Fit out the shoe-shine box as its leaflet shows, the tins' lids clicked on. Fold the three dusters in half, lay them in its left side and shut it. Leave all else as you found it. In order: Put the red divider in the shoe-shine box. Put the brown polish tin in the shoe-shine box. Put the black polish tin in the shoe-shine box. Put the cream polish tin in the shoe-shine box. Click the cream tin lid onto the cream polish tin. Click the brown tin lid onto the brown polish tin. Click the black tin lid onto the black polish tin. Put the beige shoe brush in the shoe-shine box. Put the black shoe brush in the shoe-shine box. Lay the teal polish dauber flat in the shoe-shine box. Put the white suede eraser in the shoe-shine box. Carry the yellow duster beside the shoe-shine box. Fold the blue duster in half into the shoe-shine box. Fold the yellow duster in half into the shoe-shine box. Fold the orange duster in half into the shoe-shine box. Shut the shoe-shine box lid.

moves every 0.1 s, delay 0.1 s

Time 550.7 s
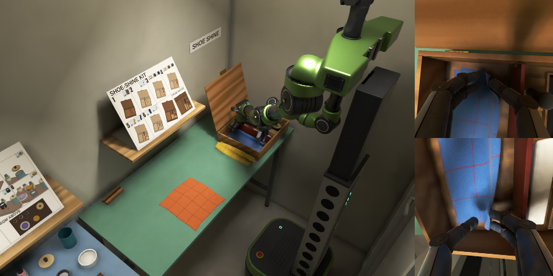C541 R588833630489599487561517578019t500482646i512517647m488518647e663765589 L549834660463593508560517578018t500518646i512483646m488483646e578739567

R502491502t500498500i500502500m500501500 L502492501t500502500i500498500m500498500
R504486504 L503487503
R505484504t500498500i500502500m500502500 L505484504t500502500i500498500m500497500
R505481502m500502500 L505480502m500498500
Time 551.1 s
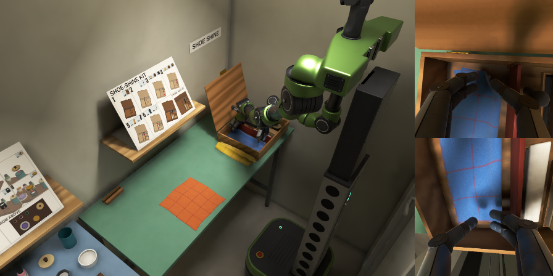C541 R589830631489599487561517578022t500480646i512519647m488519647e663765589 L550830661463593508560517578022t500520646i512481646m488481647e579740566

R505478500 L505477499
R503475496 L503475495
R501475493 L501475492
R500482493 L500481493
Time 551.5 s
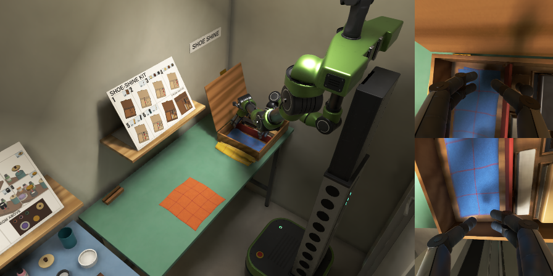C541 R590822631489599487561517578024t500479646i512520647m488520647e665765588 L551823660463593508560517578024t500521646i512480646m488480647e580744561

hold
R500497498
hold
hold
